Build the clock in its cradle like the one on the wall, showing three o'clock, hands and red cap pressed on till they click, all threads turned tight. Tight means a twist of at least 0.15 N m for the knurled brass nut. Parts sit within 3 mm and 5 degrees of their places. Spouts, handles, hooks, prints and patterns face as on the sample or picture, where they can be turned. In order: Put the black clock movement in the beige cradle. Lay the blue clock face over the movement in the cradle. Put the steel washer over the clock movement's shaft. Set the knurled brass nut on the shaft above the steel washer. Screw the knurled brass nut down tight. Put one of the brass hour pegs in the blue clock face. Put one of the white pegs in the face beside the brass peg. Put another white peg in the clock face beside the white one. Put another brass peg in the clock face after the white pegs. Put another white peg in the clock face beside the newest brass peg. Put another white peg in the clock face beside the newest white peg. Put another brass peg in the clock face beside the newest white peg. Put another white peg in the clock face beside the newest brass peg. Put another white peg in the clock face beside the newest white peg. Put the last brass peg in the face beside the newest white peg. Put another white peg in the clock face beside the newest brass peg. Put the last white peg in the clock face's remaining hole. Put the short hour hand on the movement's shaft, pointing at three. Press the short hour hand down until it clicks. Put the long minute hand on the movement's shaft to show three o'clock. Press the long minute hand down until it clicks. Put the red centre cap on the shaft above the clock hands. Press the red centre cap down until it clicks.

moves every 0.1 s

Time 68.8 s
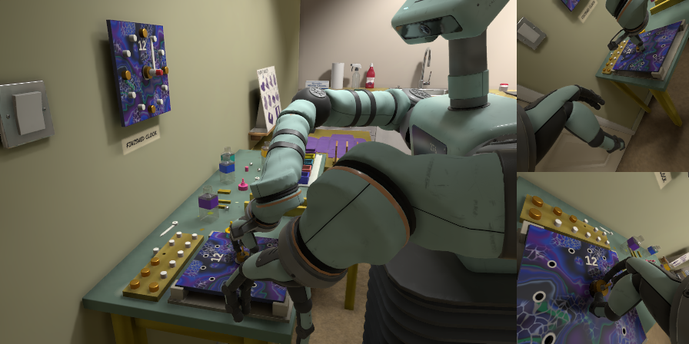C519 R490599399500600500448500586010t514524590i515556591m505538552e528530444 L501570325500600500581500442066t512500604i517421605m503421605e586516286

Lt501504500i498495500m500520493
Lt500508500i496492500m501538475
Lt500509499i496492499m502536462
Lt500507499m502522465
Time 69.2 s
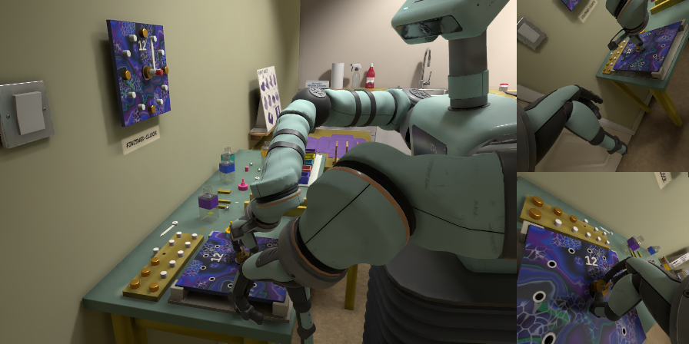C519 R490599399500600500448500586010t514524590i515556591m505538552e528530444 L501570325500600500581500442060t512507604i514413605m504457584e586516286

Lm501507479
hold
hold
Rt503508497i501493497 Lt500497501i499503501m500500499
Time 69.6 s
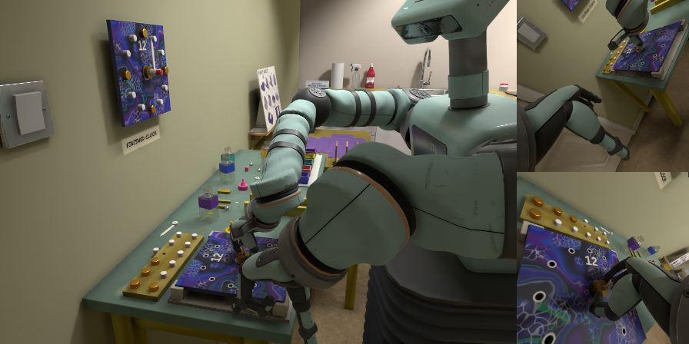C519 R490599399500600500448500586010t514524590i515556591m505538552e528530444 L501570325500600500581500442061t513511603i513412604m505464563e586516286

Rt501503499i500497499 L501498502t500495501i499505501
Rt500499500i500501500 L500500508500501501500
R501497501t500498500 L498502517500503501500t500495501i500505500
R502491502500500501500i500502500 L496504531501505501500t500493501i500506501
